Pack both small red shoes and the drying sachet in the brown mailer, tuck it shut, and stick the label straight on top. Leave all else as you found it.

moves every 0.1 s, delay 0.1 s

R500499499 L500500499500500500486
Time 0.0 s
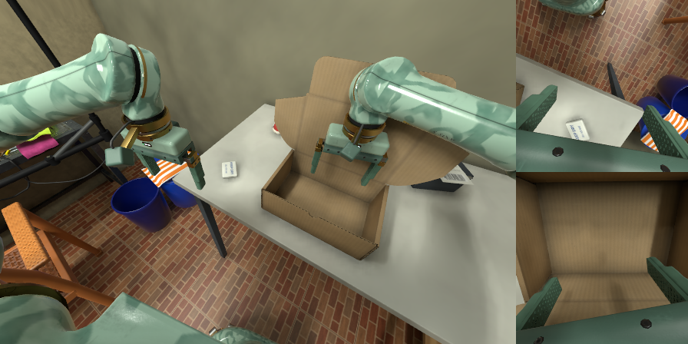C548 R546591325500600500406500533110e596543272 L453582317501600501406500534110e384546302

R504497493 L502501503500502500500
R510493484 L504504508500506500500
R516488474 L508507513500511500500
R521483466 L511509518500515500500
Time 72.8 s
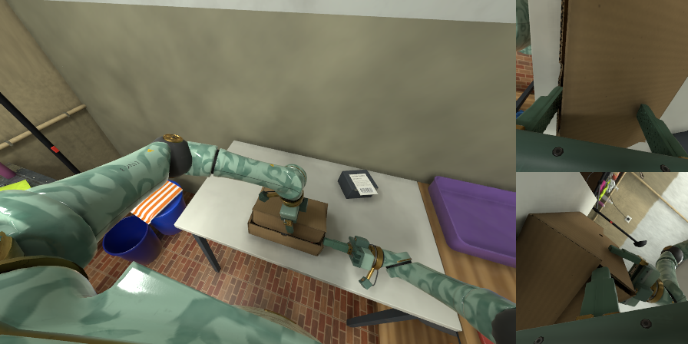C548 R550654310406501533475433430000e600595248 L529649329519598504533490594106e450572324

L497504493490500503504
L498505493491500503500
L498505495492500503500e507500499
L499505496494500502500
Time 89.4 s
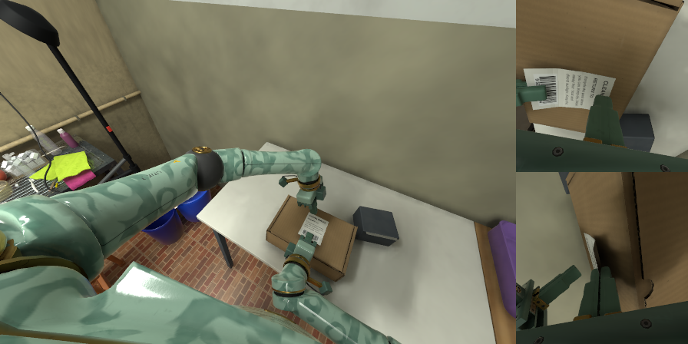C548 R540652314546542578479591464000e573617229 L549649332529594481553501585000e470577315

L506513497
L503512499
L501510499
L500508499
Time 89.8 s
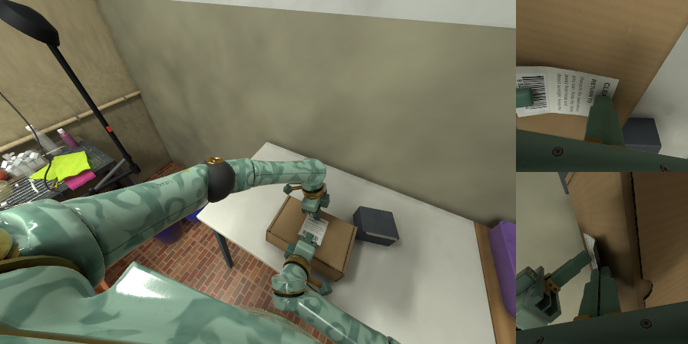C548 R540652314546542578479591464000e573617229 L552654331529594481553501585000e474579312

hold
hold
R499500500500500500513
hold
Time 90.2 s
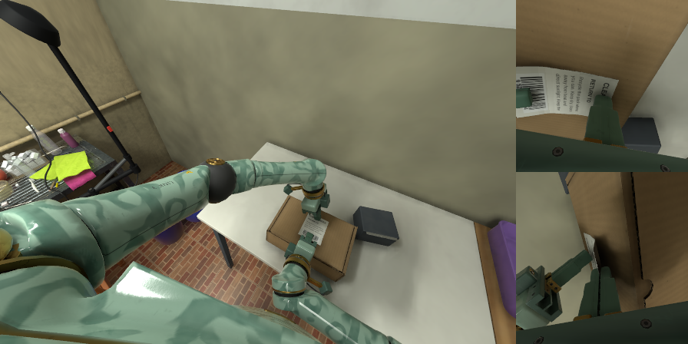C548 R540652314546542578479591464000e573617229 L552654331529594482553500585000e474579313

hold
R499502498
R498502497
R494498490
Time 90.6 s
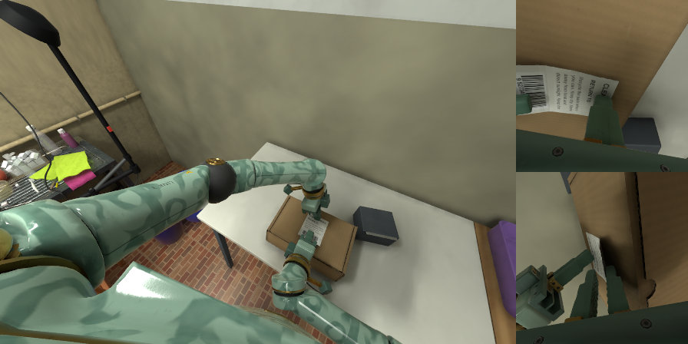C548 R540651314546541579479591465012e573617229 L552654331529594482553500585000e474579313

R491493481498499501500
R502488474499495500500
R517486472500491500500
R530487473500487500500e559480480
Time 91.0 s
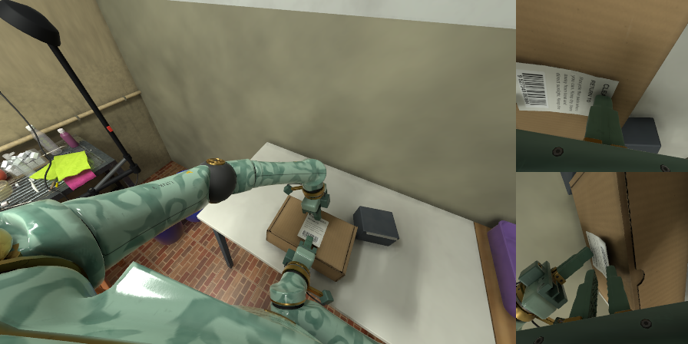C548 R540648306542542580481591463013e581616221 L553654331529594482553500585000e475579313

R538488475500485500500 L500506499
R540489478500485500500 L499499498
R536490479500486500500 L497492495
R527492483500490500500 L491489486
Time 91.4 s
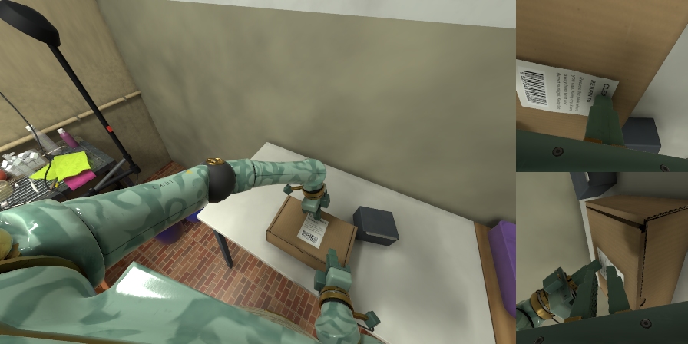C548 R554643295524542587489591459013e606601212 L552654330529594482553500585000e472579314

R517494488500493500500 L485493478e474496513
R508496495 L486501480
R503499499 L492506487
L497510494
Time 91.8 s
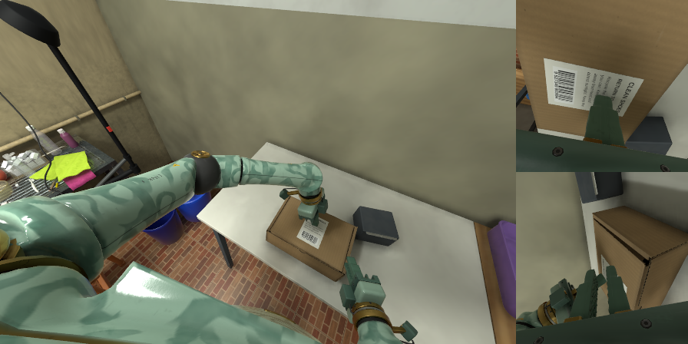C548 R561641291516543589492591458013e614594210 L547652323529594482552500585000e464579317

L499510498
L499507499
L499505499
L498499498
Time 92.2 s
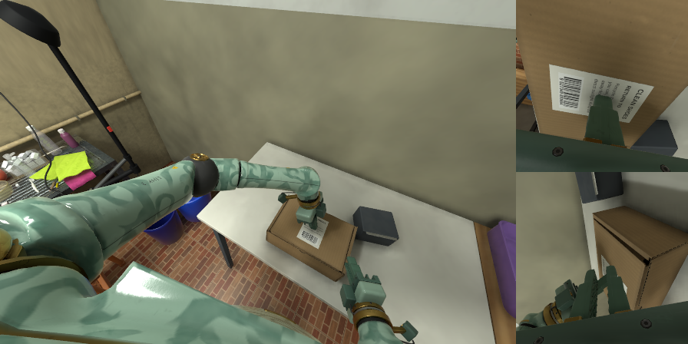C548 R561641291516542589492591458013e613595210 L547654323530594482552500585000e464580317

L496492494
L491490486
L487494480
L489501482
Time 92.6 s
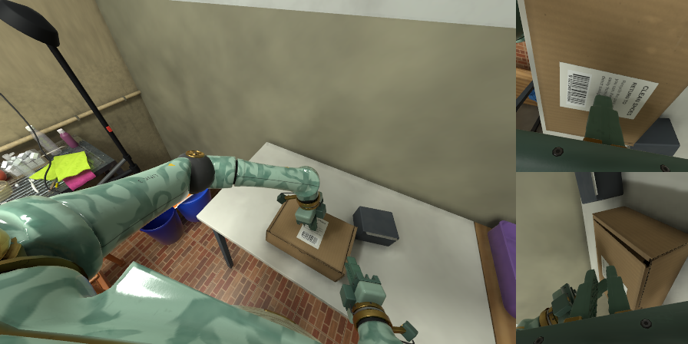C548 R561641290516542589492591458013e613595210 L544651318529594482552500585000e458579319

L493506489
L497510495
L499510498
L500507499
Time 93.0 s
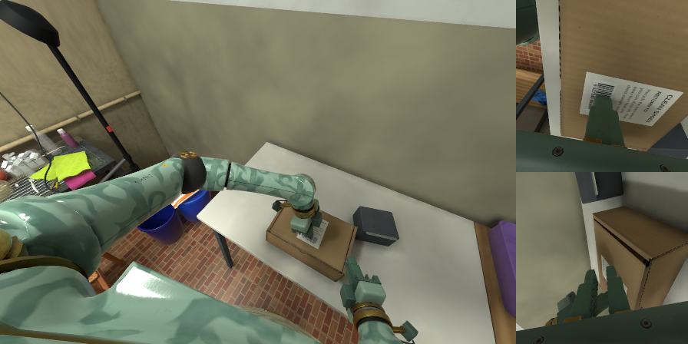C548 R561641290516542589492591458013e613595210 L542654314529594482552500585000e457580318

hold
hold
hold
hold
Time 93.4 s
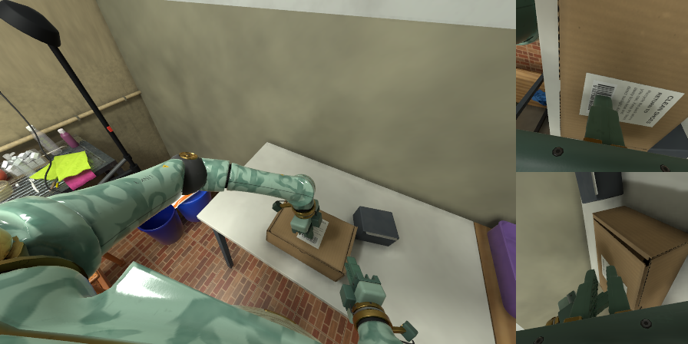C548 R561641291516542589492591458013e613595210 L542654315529594482552500585000e457580319

R501499501
hold
hold
hold
R504500504497498498540 L499496499
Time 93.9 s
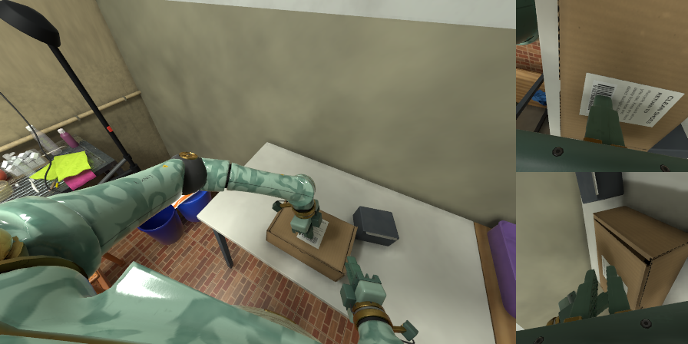C548 R561641291516542589492591458013e614595210 L542654315529594482552500585000e457580319

R507500508493497497540 L497484500500501500540
R510499512490495496540 L487472506500500500540
R512499514487494494540 L472468511500500500540
R515500518485493494532e513480520 L462470515500500500540
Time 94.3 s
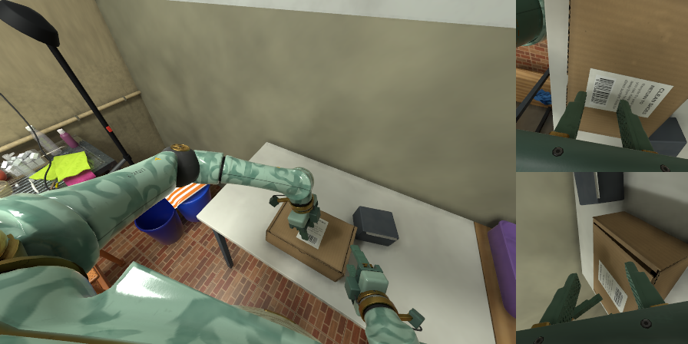C548 R565641295513554583502584446088e617590214 L536644317529594482553500585055e449575323

R517502520485494494500e512479523 L459473517499500500540
R520504522485494493500 L460476517499500500530
R521506522484494493500 L462478515
R521507523484494494500 L470483511
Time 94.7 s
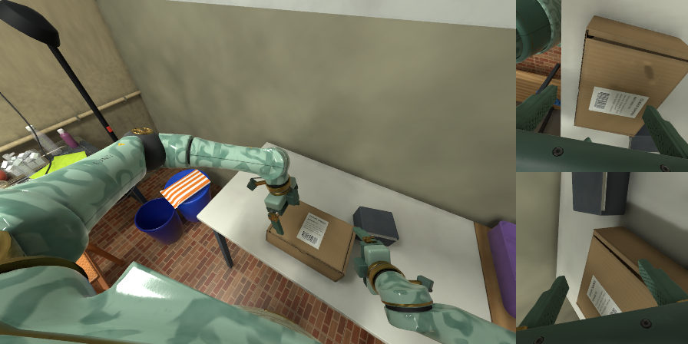C548 R573643305512570570516569429090e621581224 L519634324530594483552499585110e432567325

R520507522484494494500 L481488508
R521508522484494495500 L491495504
R520508520484494495500 L497498501
R519507518484494495500
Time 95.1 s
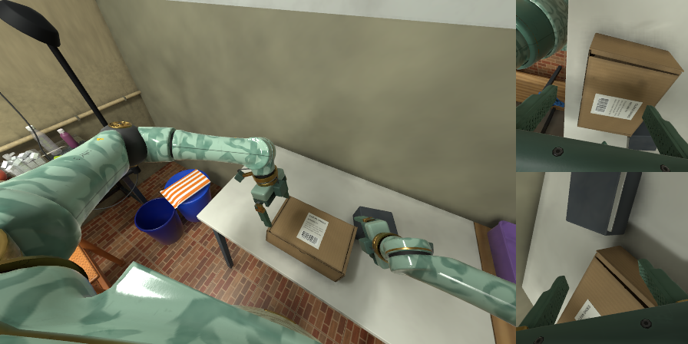C548 R582647314513584553528549417090e621576235 L514631326529594482553500585110e427565325

R517505517484494495500
R515504515484494495500
R515504513484494495500 L500500500
R514504513485494494500
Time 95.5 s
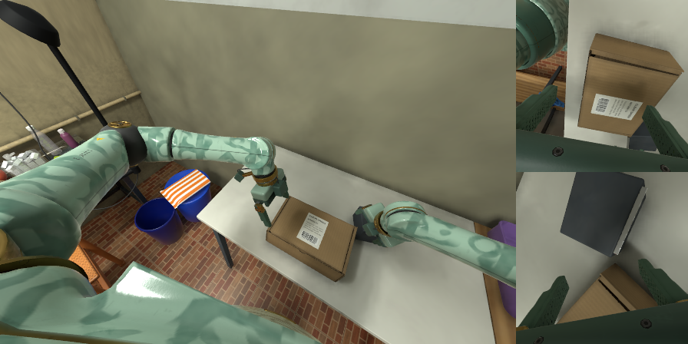C548 R588649321515592536538529412090e619572243 L514631326529594482553500585110e427565325

R513504512485493494500
R512505509485493494500
R510507507487494494500
R505512504492496496500
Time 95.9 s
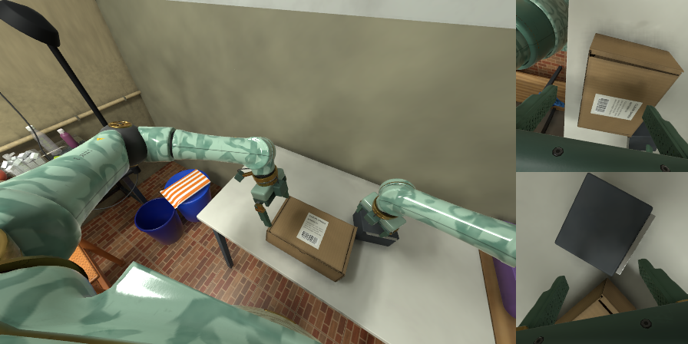C548 R594652326521597515549503413090e612571257 L514631326529594482553500585110e427565325

R501517501
R501513499
hold
hold
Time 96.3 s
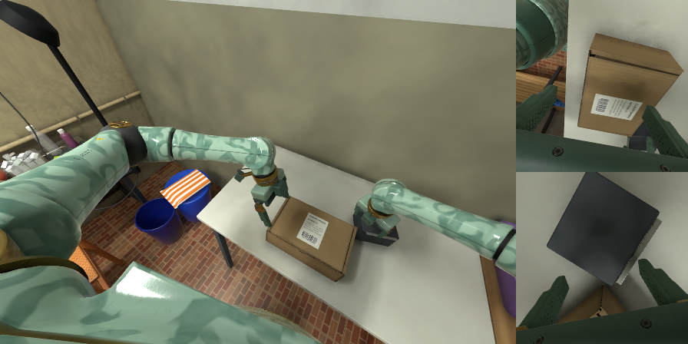C548 R595657326522597513550500414090e609573259 L514631326529594482553500585110e427565325

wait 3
R499500499
hold
R499499499
hold
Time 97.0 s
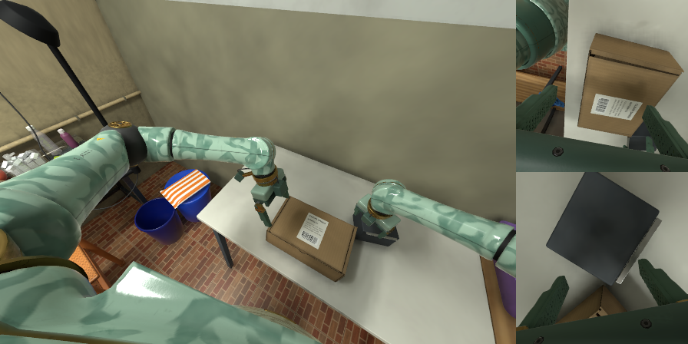C548 R595657326522597513550500414090e609573258 L514631326529594482553500585110e427565325

hold
R502508494
R503517489500499500500
R503523492
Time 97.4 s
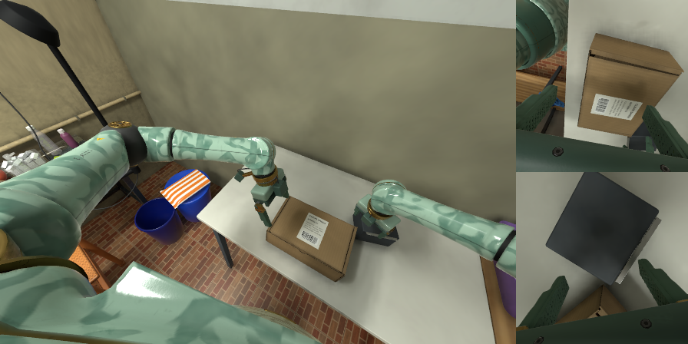C548 R595658325522597513550500414090e609574258 L514631326529594482553500585110e427565325

R503524498
R504518504
R507509507
R511503509501499499500
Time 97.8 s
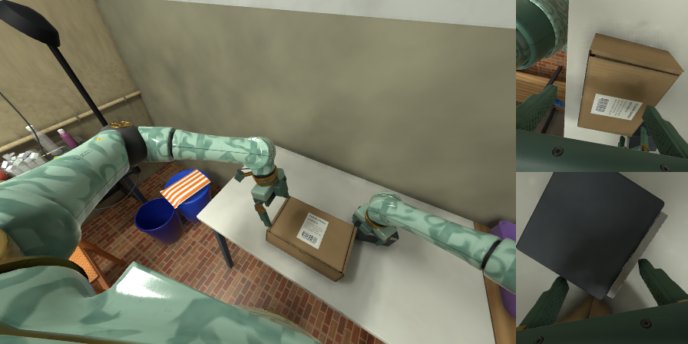C548 R597668324522597513551500414090e606579258 L514631326529594482553500585110e427565325

R515501509502499498500
R522499512502498496500
R528499514502498495500
R530499515503498495500
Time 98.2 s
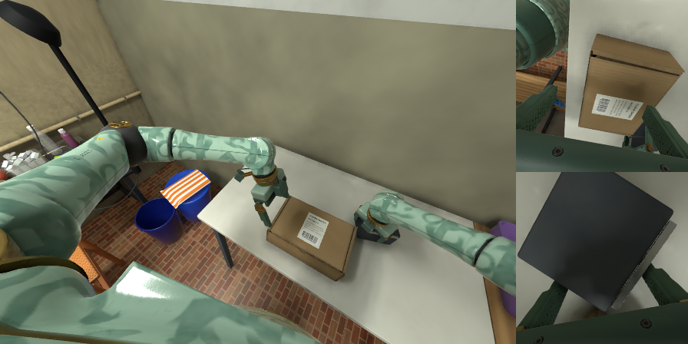C548 R603669328524596515553500415092e605579260 L514631326529594482553500585110e428565326

R530498513504498494500
R530497512505498492500
R530497513505499491500
R529497513505499491500
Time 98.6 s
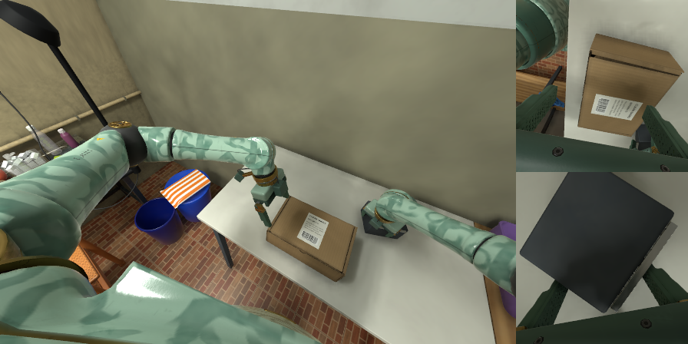C548 R613669334530593522557501418092e603580260 L514631326529594482553500585110e427565325

R529497512505499491500
R528497511506498491500
R527497511506498491500
R524497510505499492500
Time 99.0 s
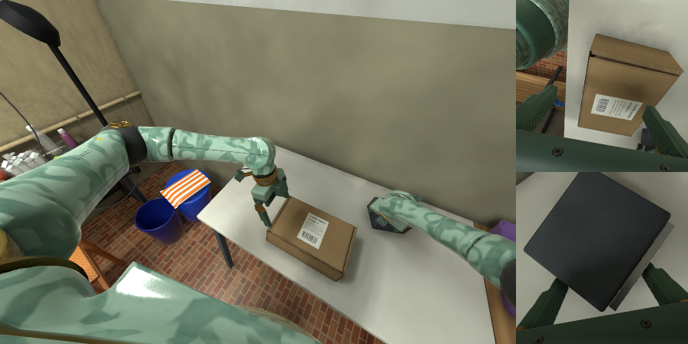C548 R622669338539587530560501420092e601581262 L514631326529594482553500585110e427565325

R519497508505500493500
R507496500503500495500e505496499
R495493492e514492493
R488487488
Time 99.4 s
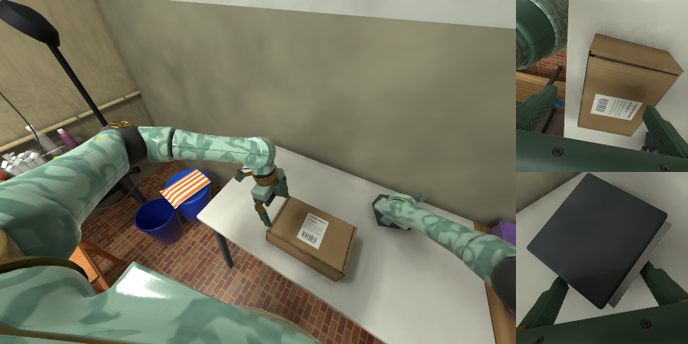C548 R626668340545583534561500421090e600581262 L514631326529594482553500585110e427565325

R484480488
R483471487499500501500
R483463487
R484461488499500502500
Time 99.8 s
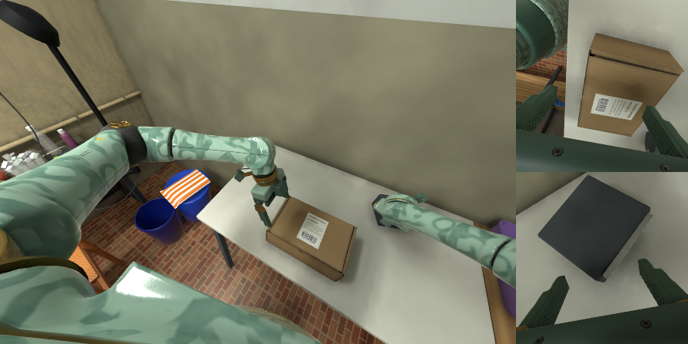C548 R619658334545583534561500421090e612573255 L514631326529594482553500585110e427565325

R485465488
R488474491499501501500
R492482494
R496491497499500501500
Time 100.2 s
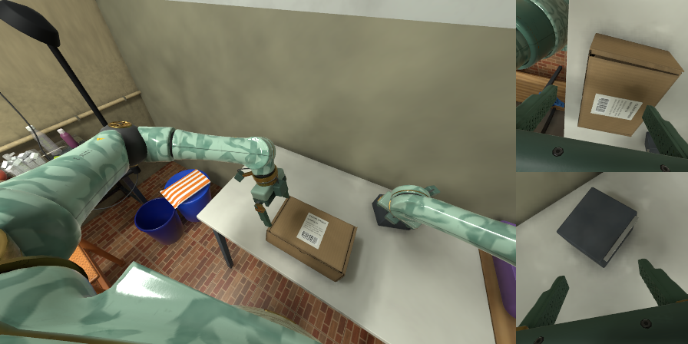C548 R614646330544583534561500421090e616569252 L514631326529594482553500585110e427565325

hold
R500499500
hold
hold
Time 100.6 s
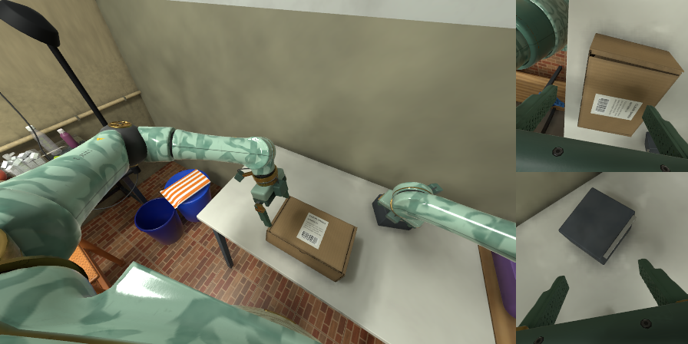C548 R613643330543584533561500421090e617567251 L514631326529594482553500585110e427565325

hold
hold
hold
hold
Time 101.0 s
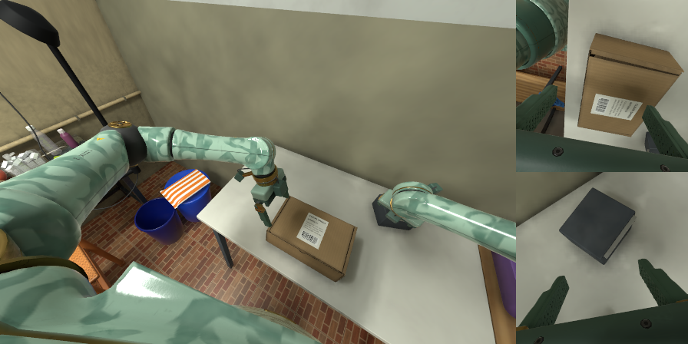C548 R613643330543584533561500421090e617567251 L514631326529594482553500585110e427565325

hold
hold
hold
hold
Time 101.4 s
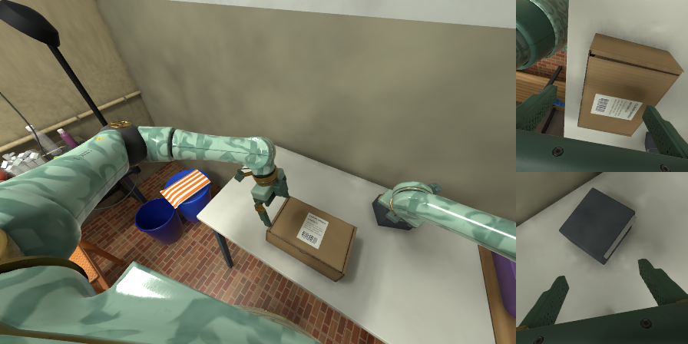C548 R613643330543584533561500421090e617567251 L514631326529594482553500585110e427565325

done
